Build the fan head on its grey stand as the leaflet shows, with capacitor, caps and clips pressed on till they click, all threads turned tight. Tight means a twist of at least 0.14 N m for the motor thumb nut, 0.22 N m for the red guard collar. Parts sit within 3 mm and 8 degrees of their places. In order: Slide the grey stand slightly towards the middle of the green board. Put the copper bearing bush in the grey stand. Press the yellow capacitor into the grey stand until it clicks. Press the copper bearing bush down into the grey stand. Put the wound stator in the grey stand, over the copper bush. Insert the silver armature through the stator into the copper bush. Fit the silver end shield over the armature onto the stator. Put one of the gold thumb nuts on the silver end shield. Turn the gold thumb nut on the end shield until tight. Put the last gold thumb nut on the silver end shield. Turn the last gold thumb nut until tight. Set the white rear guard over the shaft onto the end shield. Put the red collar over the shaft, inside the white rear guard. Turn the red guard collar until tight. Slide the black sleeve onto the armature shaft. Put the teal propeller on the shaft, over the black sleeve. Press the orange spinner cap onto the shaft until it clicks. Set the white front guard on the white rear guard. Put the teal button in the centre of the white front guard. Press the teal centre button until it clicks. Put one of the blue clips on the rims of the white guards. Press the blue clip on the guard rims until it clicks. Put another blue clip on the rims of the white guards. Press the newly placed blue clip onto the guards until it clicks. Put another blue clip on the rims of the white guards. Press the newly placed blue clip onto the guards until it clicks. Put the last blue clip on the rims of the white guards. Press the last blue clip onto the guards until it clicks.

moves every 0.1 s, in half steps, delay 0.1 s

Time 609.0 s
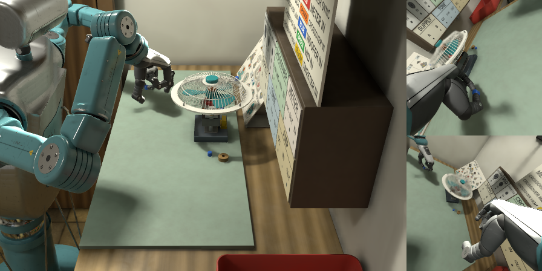C532 R477627498500600500570500571040t515509615i515584617m506544574e443627430 L459687623500600501416499554002t518466606i518442608m507456563e379638674

L531480491499462498500
L531478491498462501500
L532478488498464501500
L533478490500464500500
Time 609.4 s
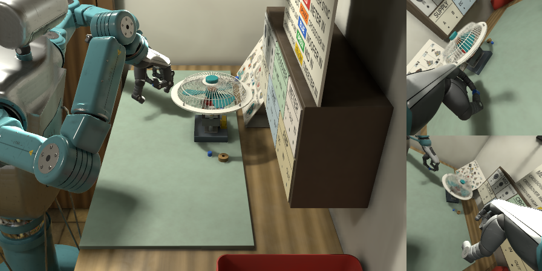C532 R477627498500600500570500571040t515509615i515584617m506544574e443627430 L466682621499600500404499529002t518466606i518442608m507456563e388640674

L533478490501462497500
L532478488501462497500
L532478488500462500500
L531478491500464500500
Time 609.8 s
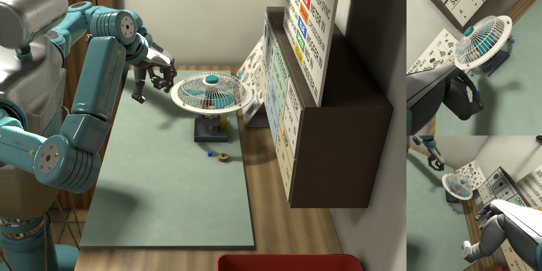C532 R477627498500600500570500571040t515509615i515584617m506544574e443627430 L473678618500600500400500502002t518466606i518442608m507456563e401642672

L531480491500464500500e563496483
L530480489500464500500
L533478490500464500500
L533480490500464500500
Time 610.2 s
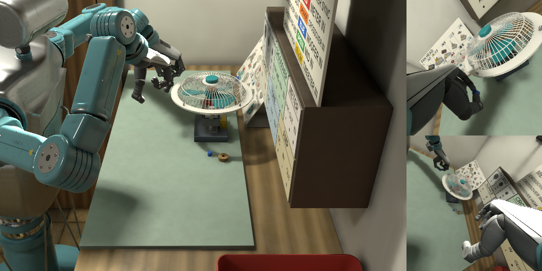C532 R477627498500600500570500571040t515509615i515584617m506544574e443627430 L480673616500600500403500475002t518466606i518442608m507456563e415641668

L533480490502462499500
L530478489502462499500
L530478489500464500500
L529482490500468500500e546482467
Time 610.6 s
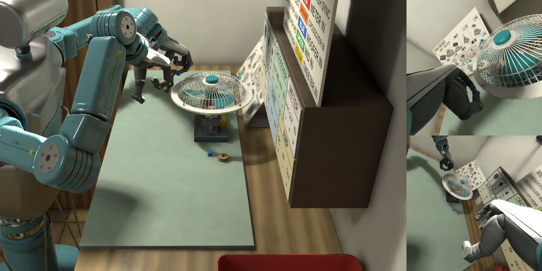C532 R477627498500600500570500571040t515509615i515584617m506544574e443627430 L486668614500600500414500449002t518466606i518442608m507456563e429640661

L523488493502474499500e534474474
L513500495502484499500e519480484
L508512498500492500500e506492495
hold
